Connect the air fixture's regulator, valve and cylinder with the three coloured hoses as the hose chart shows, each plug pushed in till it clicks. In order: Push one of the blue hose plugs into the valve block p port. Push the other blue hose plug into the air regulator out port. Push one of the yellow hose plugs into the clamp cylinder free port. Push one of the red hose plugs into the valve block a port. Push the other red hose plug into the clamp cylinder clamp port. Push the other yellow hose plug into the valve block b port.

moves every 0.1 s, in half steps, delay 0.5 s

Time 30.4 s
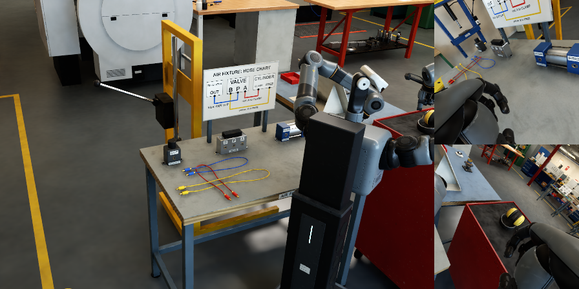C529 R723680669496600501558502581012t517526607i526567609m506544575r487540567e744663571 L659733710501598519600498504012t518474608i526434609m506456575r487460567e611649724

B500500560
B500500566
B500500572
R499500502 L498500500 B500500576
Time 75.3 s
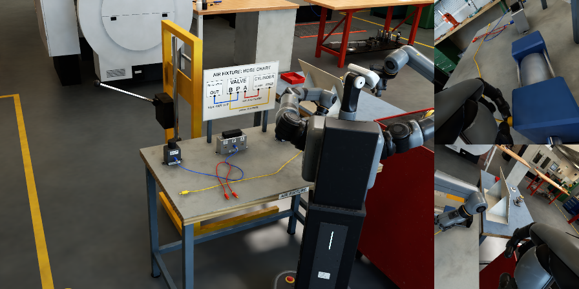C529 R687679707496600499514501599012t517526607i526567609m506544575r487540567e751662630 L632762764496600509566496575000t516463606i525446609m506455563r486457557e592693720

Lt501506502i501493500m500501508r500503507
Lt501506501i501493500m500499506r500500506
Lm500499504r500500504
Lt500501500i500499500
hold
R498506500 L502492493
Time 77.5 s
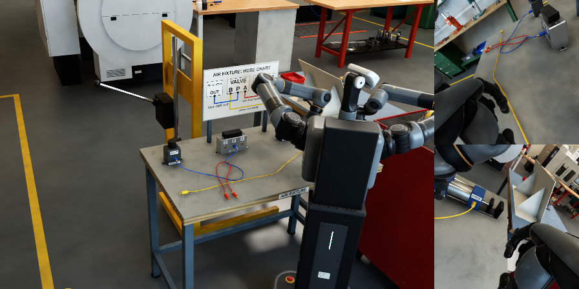C529 R676733719497600497491502600012t517526607i526567609m506544575r487540567e753672642 L612747726498600507566496575012t517474608i526433609m506457575r487460567e558674715

R500508502500500500500
hold
R500498500
hold
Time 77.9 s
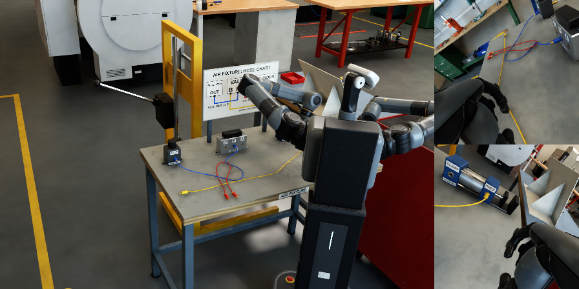C529 R673749723497600497483502599012t517526607i526567609m506544575r487540567e752678651 L599746713499600505566497575012t517474608i526433609m506457575r487460567e541672706

hold
B499500501
B492500510
B479500526
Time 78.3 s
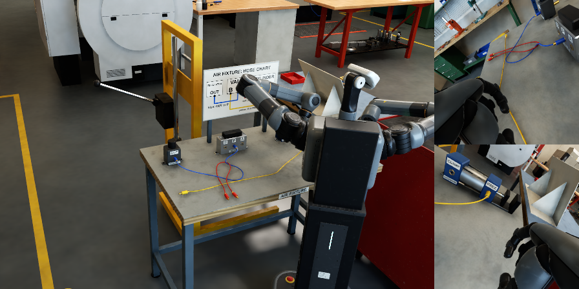C529 R673751723497600498483502599012t517526607i526567609m506544575r487540567e752679653 L598746711499600504566498575012t517474608i526433609m506457575r487460567e539672704

L494498493 B466499544
R492494492502498500500 B456498557
B450497564
L500498498500498500500 B447497566
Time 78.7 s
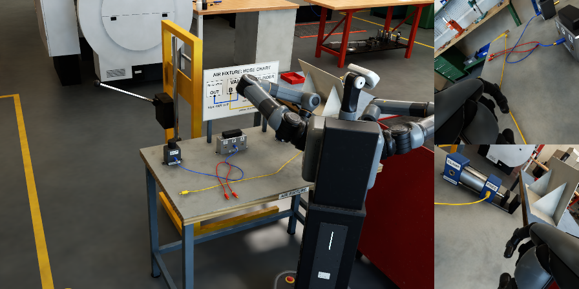C529 R673751723497600498483502598012t517526607i526567609m506544575r487540567e752679652 L597746711499600503566498575012t517474608i526433609m506457575r487460567e539672704

B449497564
B453497558
B461498548
B472499532
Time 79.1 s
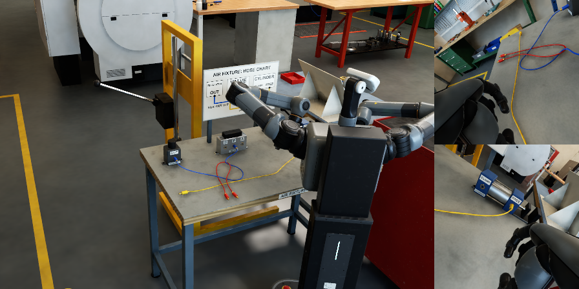C529 R654751712497600497469502595012t517526607i526567609m506544575r487540567e744679653 L581746689498600503554498584012t517474608i526433609m506457575r487460567e527672680

B486499515
R506504507 L504502509498502500500 B497499505
B501499507
B500499518
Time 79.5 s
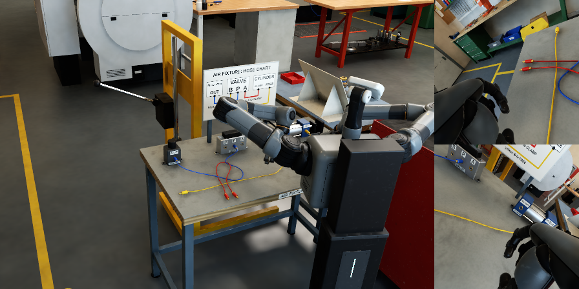C529 R633751693497600497451501587012t517526607i526567609m506544575r487540567e732679653 L565745657498600503536498593012t517474608i526433609m506457575r487460567e514672636

R497498497 B500499530
B500499539
L497500497 B500499547
R499502502 B500499553
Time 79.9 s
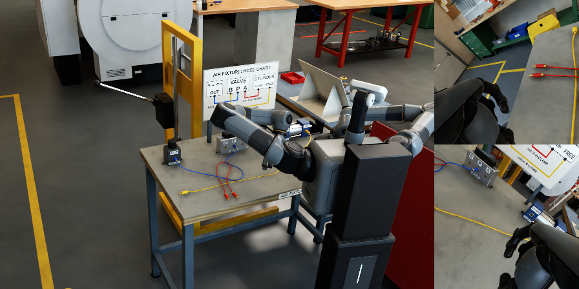C529 R629751688498600497447501585012t517526607i526567609m506544575r487540567e728679652 L563745649498600502533499594012t517474608i526433609m506457575r487460567e511672621

B500499559
B500499565
B500499570
R498498499 B501499575
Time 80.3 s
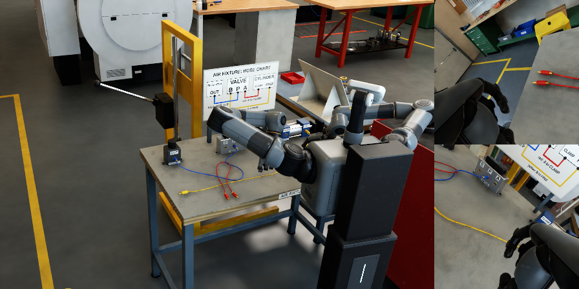C529 R617750688498600497439501579012t517526607i526567609m506544575r487540567e722679660 L555745642497600502524499597012t517474608i526433609m506457575r487460567e508672613

L500500498 B501499578
L498500500500498500500 B500499580
L500500498 B500499580
B501499580
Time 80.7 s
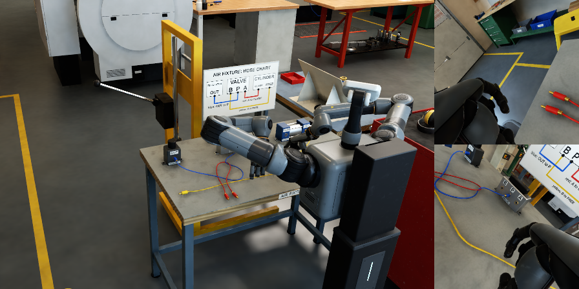C529 R596751684498600496425501567012t517526607i526567609m506544575r487540567e704679675 L544746628497600501505499600012t517474608i526433609m506457575r487460567e503672591

B501499579
B500499578
B500499574
B501499569
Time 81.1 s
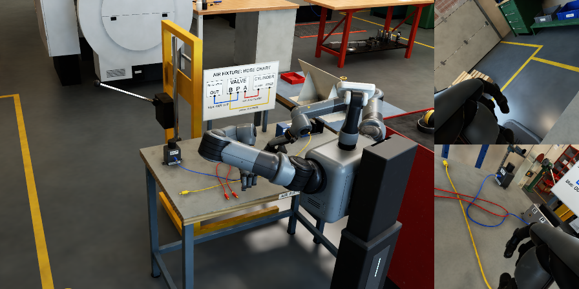C529 R569751674500600496412502547012t517526607i526567609m506544575r487540567e678679690 L532746607497600500481499598012t517474608i526433609m506457575r487460567e502672561

B501499563
L500500502 B501499558
B501499550
R502500501 L500500502 B501499542
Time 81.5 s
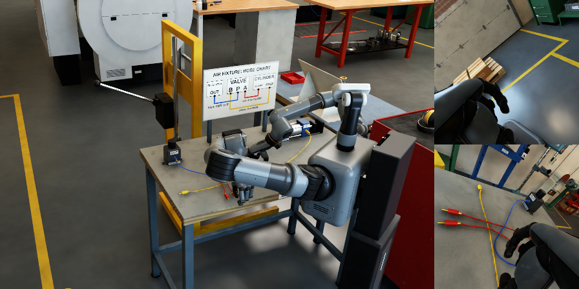C529 R547751657501600496403502524012t517526607i526567609m506544575r487540567e648679699 L527746583497600500458499591012t517474608i526433609m506457575r487460567e508672530

B501499534
B500499525
L500498502 B500499516
R502500501 L500498502500502500500 B501499507
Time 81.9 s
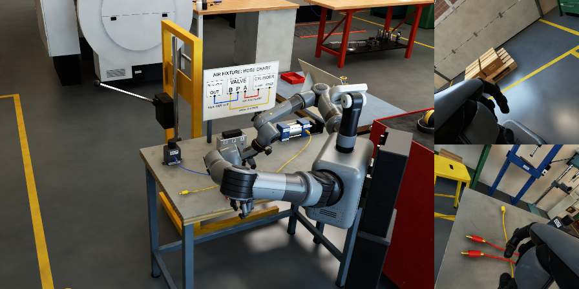C529 R532751640501600496400502506012t517526607i526567609m506544575r487540567e622679700 L527746563497600499441499581012t517474608i526433609m506457575r487460567e519672508

hold
hold
hold
R500498500
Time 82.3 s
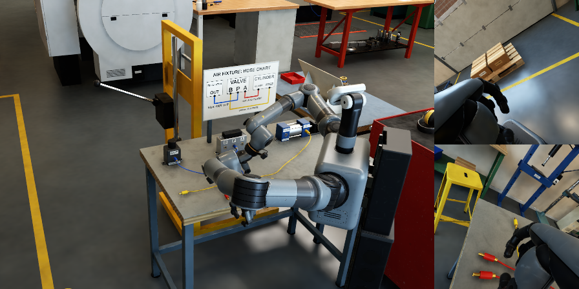C529 R526751630502600496400502496012t517526607i526567609m506544575r487540567e608679699 L528746554497600499434499575012t517474608i526433609m506457575r487460567e526672496

hold
hold
hold
R498504507
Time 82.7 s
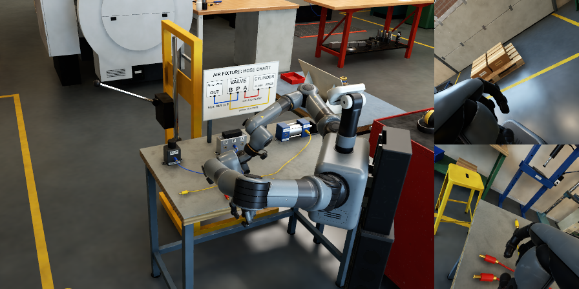C529 R526751630502600496400501495012t517526607i526567609m506544575r487540567e606679699 L528746554497600499434499575012t517474608i526433609m506457575r487460567e527672495

R496508509
R496508509
R498510507
R499522504500502500500
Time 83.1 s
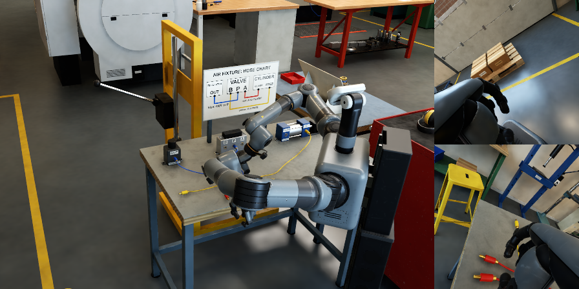C529 R526751630502600496400501495012t517526607i526567609m506544575r487540567e606679699 L528746553497600499434499575012t517474608i526433609m506457575r487460567e527672495

R499532502
R499530502
R500520500
R502510500
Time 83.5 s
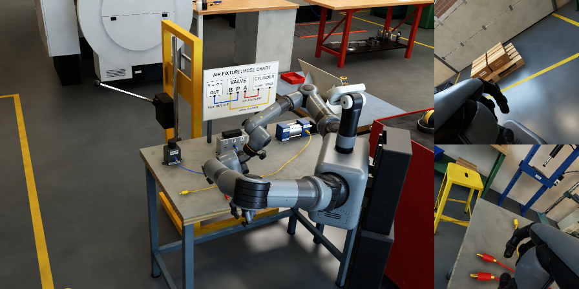C529 R525752632502600496400501495012t517526607i526567609m506544575r487540567e607680699 L528746553497600499434499575012t517474608i526433609m506457575r487460567e527672495

hold
R500500500
hold
hold
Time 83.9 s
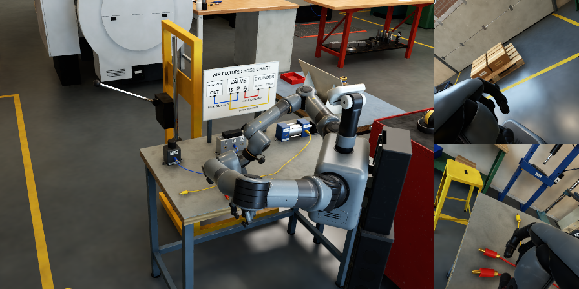C529 R525758633502600496400502496012t517526607i526567609m506544575r487540567e606682699 L528746553497600499434499575012t517474608i526433609m506457575r487460567e527672495

R497506503
R494516508
R490530511
R487540514500498498500
R490540511
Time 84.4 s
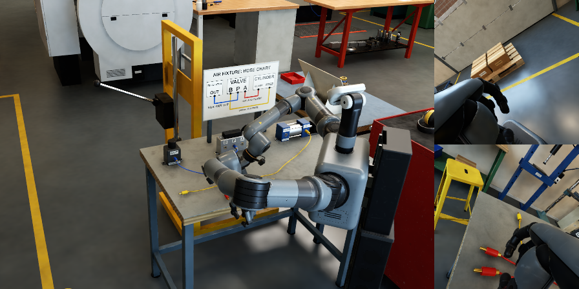C529 R525759632502600496400501496012t517526607i526567609m506544575r487540567e605683699 L528746553497600499434499575012t517474608i526433609m506457575r487460567e527672495

R497534505
R500524500
R500514500
hold
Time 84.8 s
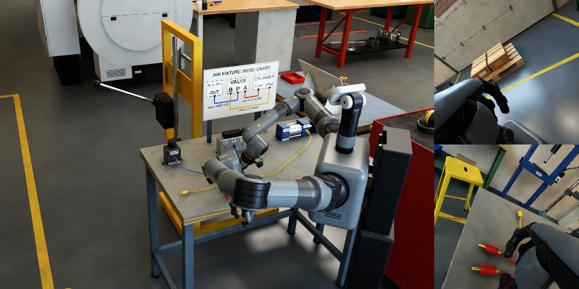C529 R523764634502600496400502496012t517526607i526567609m506544575r487540567e604685699 L528745553497600499434499575012t517474608i526433609m506457575r487460567e527672495

hold
R502504500
R502504500502500500500i500500501
R505502495
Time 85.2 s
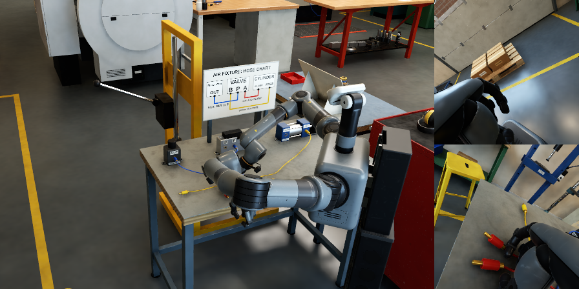C529 R522770635502600496400502495012t517526607i526566609m506544575r487540567e602688699 L528745553497600499434499575012t517474608i526433609m506457575r487460567e527672495

R508500490
R507502488
R506502490500502500500t500502500i500498500
Rt500504500i500495500
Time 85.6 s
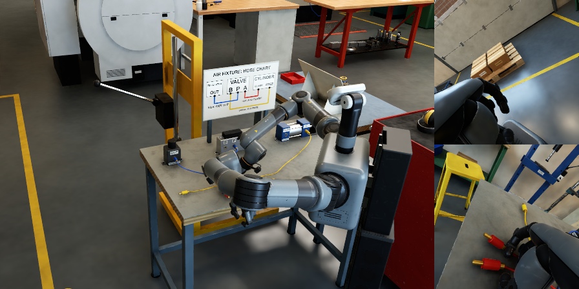C529 R522771635502600496400502495012t517526607i526566608m506544575r487540567e602688699 L528746553497600499434499575012t517474608i526433609m506457575r487460567e527672495

Rt500504500
Rt500503500i500495500
Ri500495500
Rt500502500i500495500
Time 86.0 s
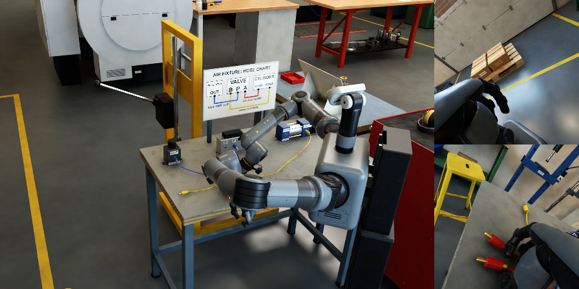C529 R523770634502600497400501495012t517526607i526566609m506544575r487540567e602688699 L528746553497600499434499575012t517474608i526433609m506457575r487460567e527672495

Rt500502500i500495500
Rt500503500i500495500
Rt500503500i500495500
Rt500504500i500495500
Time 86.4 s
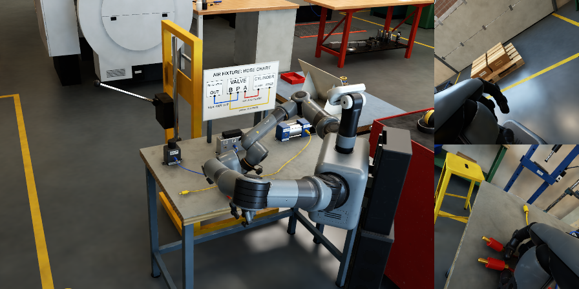C529 R523770633501600497400501496006t517530607i525561609m506544575r487540567e602689699 L528746553497600499434499575012t517474608i526433609m506457575r487460567e527672495

Rt500500499i500499499
Rt501504498i500496497m500500498r500500499
Rt501507497i500493496m500500497r500500497
Rm500500497
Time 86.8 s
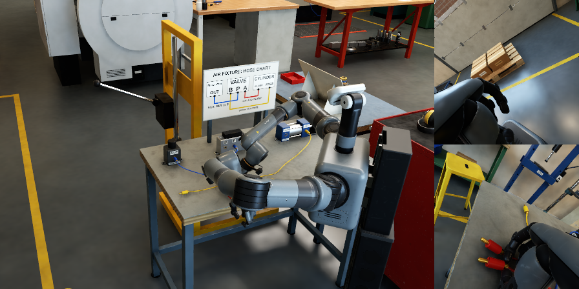C529 R523770633501600497400501496000t518533607i525556609m506544575r487540567e601688699 L528746553497600499434499575012t517474608i526433609m506457575r487460567e527672495

R502500500m500500497r500500497
R502490500500502498500m500500497r500500497
R502476500500506498500m500500497r500500497
R500452502500514500500t502507497i500494497m500500497r500500497
